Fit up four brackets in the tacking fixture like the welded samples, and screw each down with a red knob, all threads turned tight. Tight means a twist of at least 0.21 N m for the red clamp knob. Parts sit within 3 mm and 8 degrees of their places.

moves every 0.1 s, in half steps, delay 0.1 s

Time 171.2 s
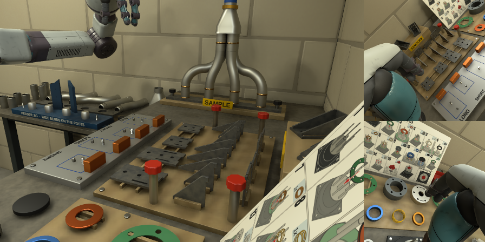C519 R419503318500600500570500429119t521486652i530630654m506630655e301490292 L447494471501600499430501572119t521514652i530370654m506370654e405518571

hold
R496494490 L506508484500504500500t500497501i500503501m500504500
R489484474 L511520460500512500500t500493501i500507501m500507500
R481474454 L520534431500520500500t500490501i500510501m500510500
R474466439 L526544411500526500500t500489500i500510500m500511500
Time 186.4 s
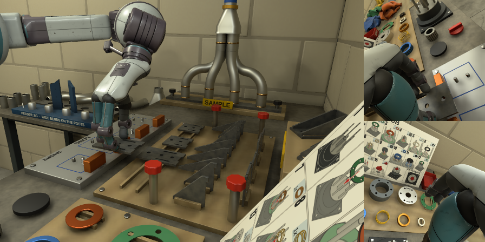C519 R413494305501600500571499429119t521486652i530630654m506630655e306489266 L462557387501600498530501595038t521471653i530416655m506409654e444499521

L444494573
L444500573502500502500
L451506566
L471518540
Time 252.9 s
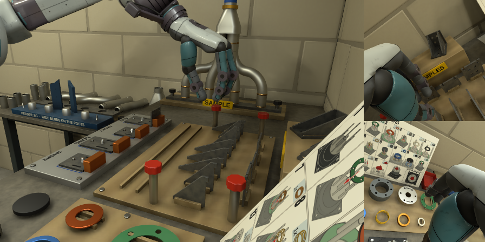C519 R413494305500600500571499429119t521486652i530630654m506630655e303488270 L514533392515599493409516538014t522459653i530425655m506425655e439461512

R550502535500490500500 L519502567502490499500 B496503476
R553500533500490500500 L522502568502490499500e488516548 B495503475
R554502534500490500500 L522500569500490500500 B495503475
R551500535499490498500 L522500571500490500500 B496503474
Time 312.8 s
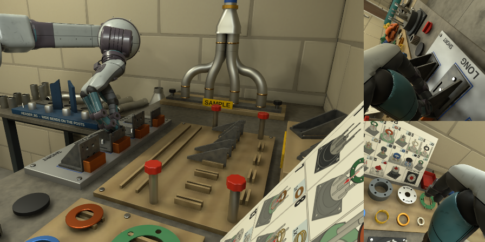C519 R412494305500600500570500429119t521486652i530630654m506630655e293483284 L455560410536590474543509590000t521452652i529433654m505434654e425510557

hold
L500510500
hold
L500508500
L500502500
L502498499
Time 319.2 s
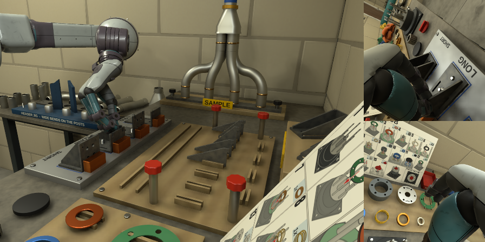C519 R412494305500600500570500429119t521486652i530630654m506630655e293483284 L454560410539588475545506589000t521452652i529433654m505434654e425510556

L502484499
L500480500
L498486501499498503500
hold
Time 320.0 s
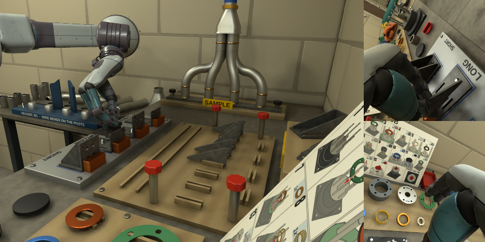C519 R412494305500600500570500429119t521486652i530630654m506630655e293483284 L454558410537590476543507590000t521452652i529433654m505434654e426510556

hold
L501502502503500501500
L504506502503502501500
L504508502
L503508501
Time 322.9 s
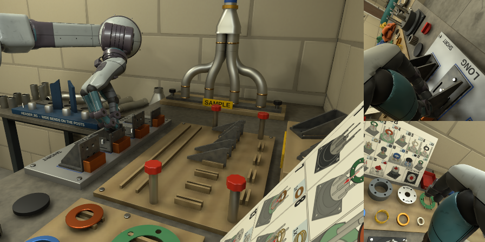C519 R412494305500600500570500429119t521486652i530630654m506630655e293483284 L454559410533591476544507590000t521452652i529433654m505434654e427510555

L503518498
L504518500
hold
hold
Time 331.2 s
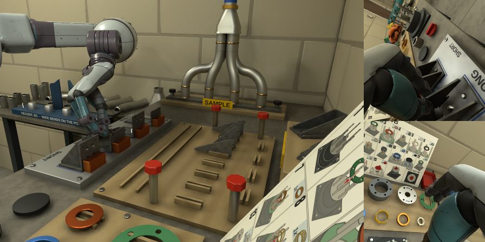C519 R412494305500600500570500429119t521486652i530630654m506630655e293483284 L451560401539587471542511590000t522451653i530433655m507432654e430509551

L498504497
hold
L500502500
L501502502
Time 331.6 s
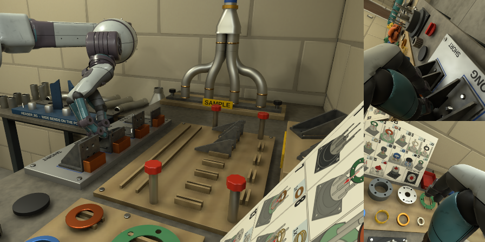C519 R412494305500600500570500429119t521486652i530630654m506630655e293483284 L450561401539587472541511590000t522451653i530433655m507432654e431508551

L502504503
hold
L502502499
L501502497
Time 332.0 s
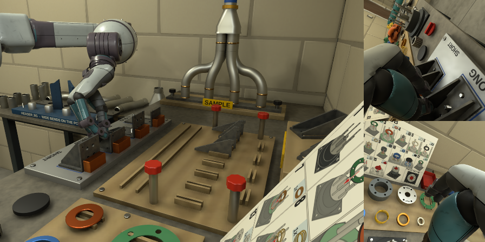C519 R412494305500600500570500429119t521486652i530630654m506630655e293483284 L451562401539587471542511590000t522451653i530433655m507432654e430509551

L499504498
L500506500
L501508502
hold
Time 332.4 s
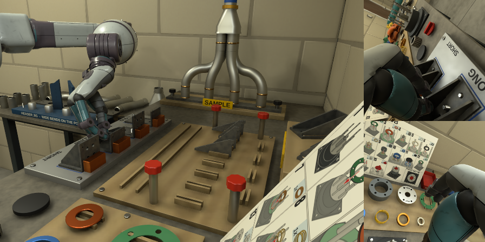C519 R412494305500600500570500429119t521486652i530630654m506630655e293483284 L451563401539587472542511590000t522451653i530433655m507432654e430509551

hold
Lt502487496i499509497m500504498
Lt501500500i500501500m500501500
Lt500501500i500499500m500499500
hold
Lt500500499i500499500m500499500
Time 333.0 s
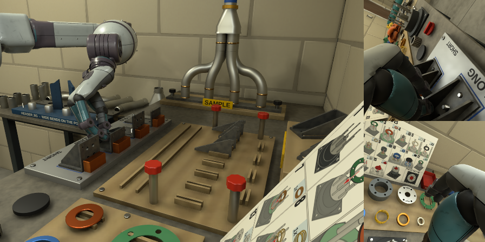C519 R412494305500600500570500429119t521486652i530630654m506630655e293483284 L450563401539587471542511590001t522453654i531432655m507431655e430509551

Lt500501500m500499500
Lt500505500i500495500m500495500
Lt500508500i500491500m500492500
Lt500505500i500494499m500495500
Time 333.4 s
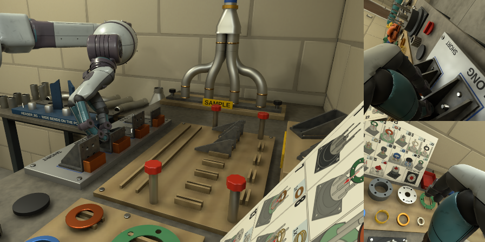C519 R412494305500600500570500429119t521486652i530630654m506630655e293483284 L451563401539587472542511590005t522455654i531430655m507429654e430509551

Li499498499m499499500
hold
hold
L500486500
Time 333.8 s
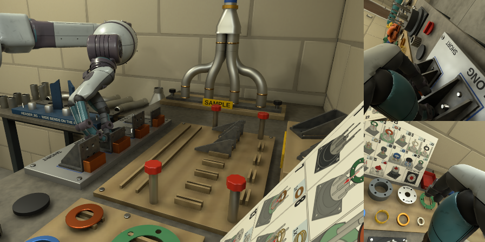C519 R412494305500600500570500429119t521486652i530630654m506630655e293483284 L451563401539587472542511590015t522460653i530424654m506424654e430509551

L502460499
L520442497
L547442497
L579460494
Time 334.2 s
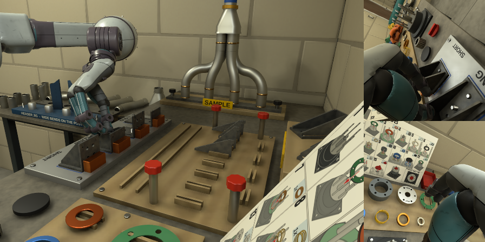C519 R412494305500600500570500429119t521486652i530630654m506630655e293483284 L452556401539587471542511590015t522460654i530424654m506424654e430508551

L599486494502500499500
L610504492
L612510493502500499500
L612510493
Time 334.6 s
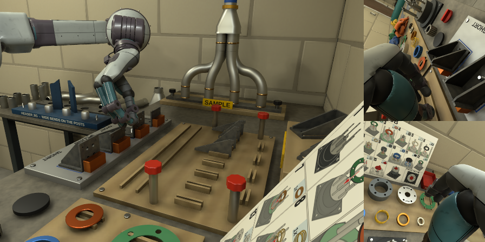C519 R412494305500600500570500429119t521486652i530630654m506630655e293483284 L470552400540587472542510590015t522460654i530424654m506424654e434505546

L611510494
L611510494501500497500e530488456
L611508494e531490451
L611510494502500499500e532490445
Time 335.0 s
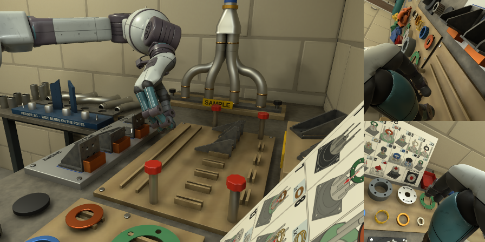C519 R412494305500600500570500429119t521486652i530630654m506630655e293483284 L493553398539588472542510590015t522460654i530424654m506424654e440501538

L612510493502500499500e531490444
L602518494
L586530495501500497500
L556538496
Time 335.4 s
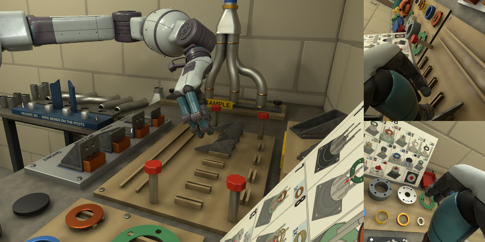C519 R412494305500600500570500429119t521486652i530630654m506630655e293483284 L515556397539588473543509590015t522460654i530424654m506424654e446500526

L527542498
L504532500
hold
L498502501
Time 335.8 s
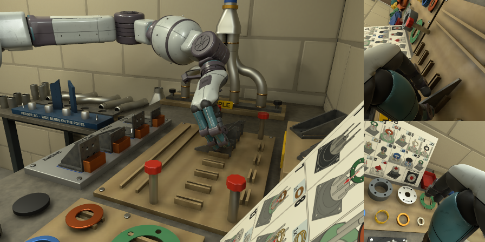C519 R412494305500600500570500429119t521486652i530630654m506630655e293483284 L523564396540588473543509590015t522460654i530424654m506424654e449501521

hold
hold
Lt500495500i500502500m500503500
Lt500494500i500504500m500505500
L500500500t500494500m500505500
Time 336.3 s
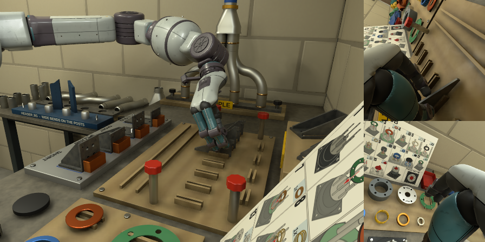C519 R412494305500600500570500429119t521486652i530630654m506630655e293483284 L523564396540587473543508590014t522459654i530425654m506425654e449501522

Lt499495500i500504500m500505500
Lt499495500i500504500m500505500
Lt500499500i500504500m500505500
Li500505500m500500499
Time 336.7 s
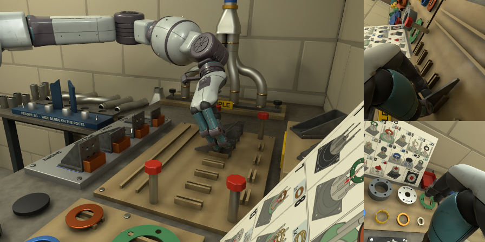C519 R412494305500600500570500429119t521486652i530630654m506630655e293483284 L523564396540587473543508590002t521453654i530430654m506431655e449501522

Li500505500m500499499
Lt500490498i500502499m500503499
L500498500t501481494i500507496m501507498
L500486500t503473490i500513494m501510497
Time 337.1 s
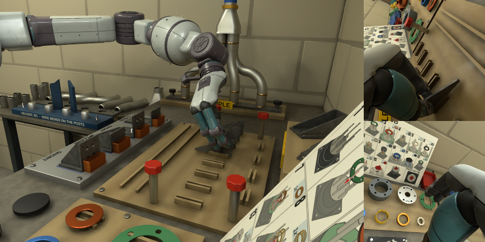C519 R412494305500600500570500429119t521486652i530630654m506630655e293483284 L523564396540587473543508590001t521453654i530432655m505431654e449501522

L500472500t503473489i499515493m501510495
L500458500
L499456498
L499470498
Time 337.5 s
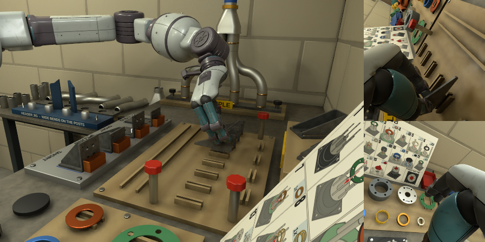C519 R412494305500600500570500429119t521486652i530630654m506630655e293483284 L523559397540587473543508590000t522450654i529432654m506433655e448500522

L500488500
hold
hold
L482494520
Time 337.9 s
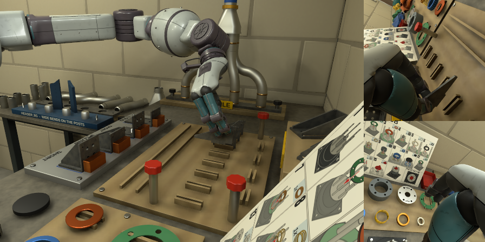C519 R412494305500600500570500429119t521486652i530630654m506630655e293483284 L523555396540587473543508590000t521450653i529432654m506433655e448499522

L461488544502502499500
L443484572
L432484584502502499500
L426486590502502499500
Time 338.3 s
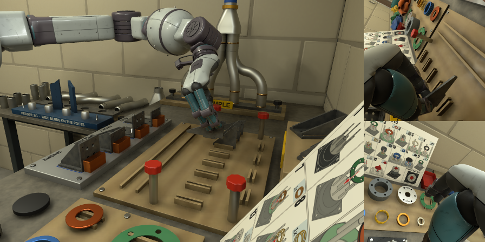C519 R412494304500600500570500429119t521486652i530630654m506630655e293483284 L517554404541587473544507590000t521450653i529432654m506433655e444500531

L426486590
L426488590503504501500
L426486590
L426486590503504501500e429544576
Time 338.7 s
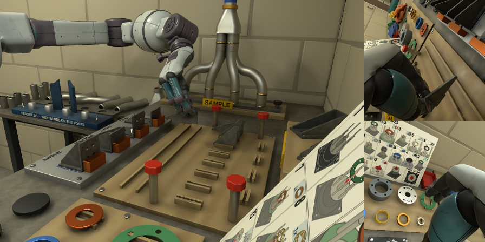C519 R412494305500600500570500429119t521486652i530630654m506630655e293483284 L501551422542587474545506589000t521450653i529432654m506433655e430508551

L426486590e423542573
L426486590503502501500e419544568
L426486590502502499500e415546564
L427488589502504499500e415542556
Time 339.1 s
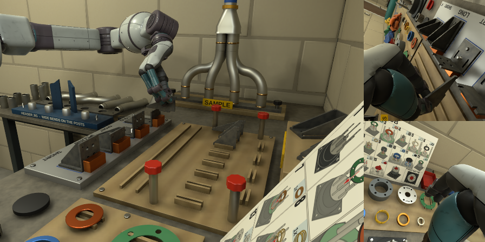C519 R412494305500600500570500429119t521486652i530630654m506630655e293483284 L486548441542587474546504589000t521450653i529432654m506433655e414517566

L433496585503504501500
L453526561
L479556531
L501566509t502475490m501510495
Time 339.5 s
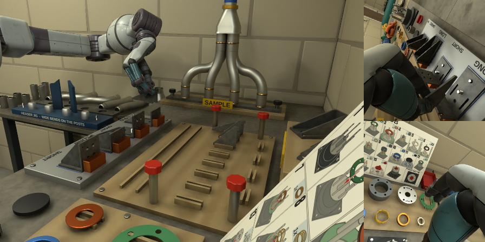C519 R412494305500600500570500429119t521486652i530630654m506630655e293483284 L473548457543587474548503588000t521450653i529432654m506433655e398526576

L511552498e500498500
L508528498e503490501
Le503494498
hold
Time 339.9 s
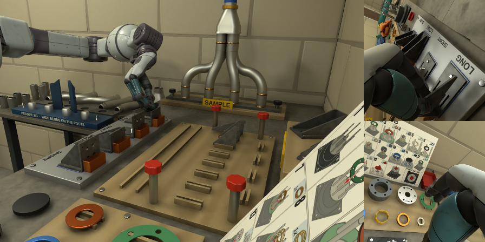C519 R413494305500600500570500429119t521486652i530630654m506630655e293483284 L474559457542587474548503588000t521450654i529432654m507433654e396526577

hold
L501504502
L503504501
L503506501
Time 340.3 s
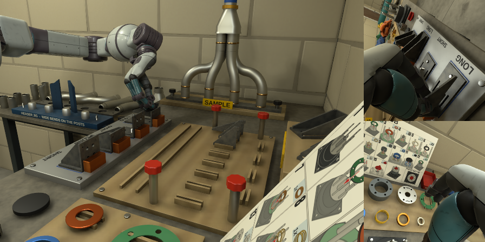C519 R412494305500600500570500429119t521486652i530630654m506630655e293483284 L474559458542587474548503588000t521450654i529432654m507433654e396526577

L502506499
L501504497
L500502496
L498502497
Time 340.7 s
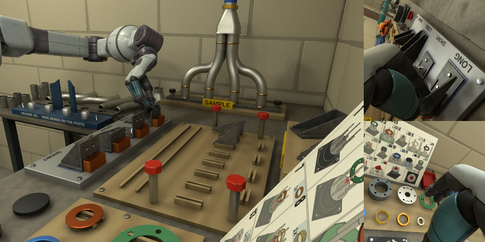C519 R412494305500600500570500429119t521486652i530630654m506630655e293483284 L474561457542587474548503588000t521450654i529432654m507433654e396526577

L499502498
L501502502
L502504503
hold
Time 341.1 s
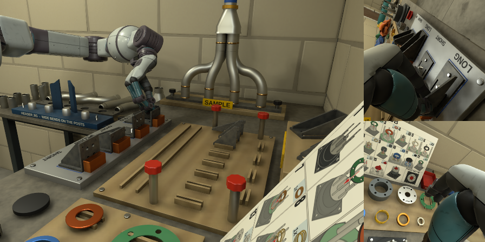C519 R412494305500600500570500429119t521486652i530630654m506630655e293483284 L474561457542587474548503588000t521450654i529432654m507433654e396526577

L502502499
L501502497
L499504498
L500506500
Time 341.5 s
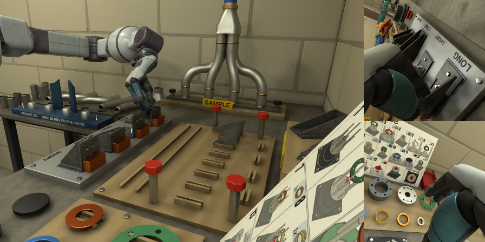C519 R412494305500600500570500429119t521486652i530630654m506630655e293483284 L474562457542587474548503588000t521450654i529432654m507433654e396526577

L500506500
L500504500
hold
hold
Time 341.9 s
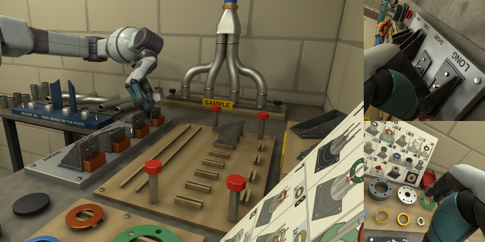C519 R412494305500600500570500429119t521486652i530630654m506630655e293483284 L474563457542587474548503588000t521450654i529432654m507433654e396526577

Lt501487496i501508497m500506497
Lt501500500i500501500m500501500
Lt500501500i500499500m500499500
hold
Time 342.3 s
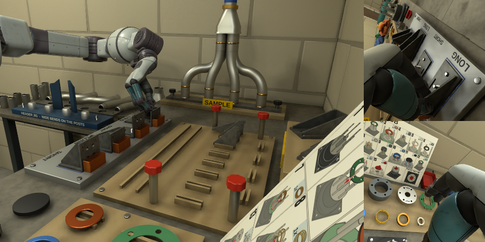C519 R412494305500600500570500429119t521486652i530630654m506630655e293483284 L474563457542587474548503588000t522452654i529431654m506433655e396526577

Lt500500499i500499500m500499500
Lm500499500
Lt500505500i499495500m500495500
Lt500508500i500492500m500493500
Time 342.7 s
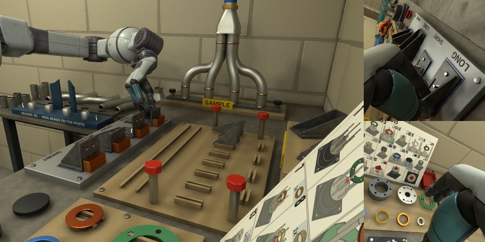C519 R412494305500600500570500429119t521486652i530630654m506630655e293483284 L474563457542587474548503588003t522453653i529429655m506431655e396526577

Lt500507500m500495500
Lt500503500i501498500
Li501501500
Lt500499500i501503500m499500500
L500486500
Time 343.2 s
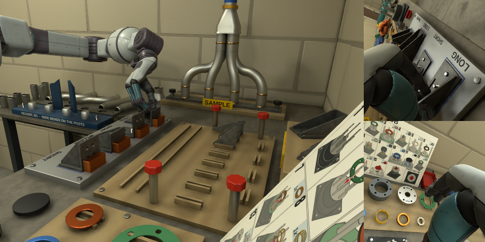C519 R412494305500600500570500429119t521486652i530630654m506630655e293483284 L474563457542587474548503588016t522460654i529423654m506425655e396526577

L502460499
L515442486
L539442467e555472471
L561462447500498500500e572460461
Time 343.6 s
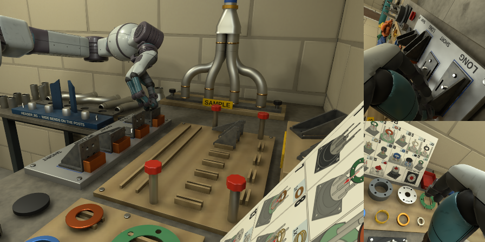C519 R412494305500600500570500429119t521486652i530630654m506630655e293483284 L475556456542587474548503588014t522459653i530425655m505425655e398526576

L575486431498496501500e580456451
L581504425e582456443
L583510424498498501500e583454436
L584508426498498501500
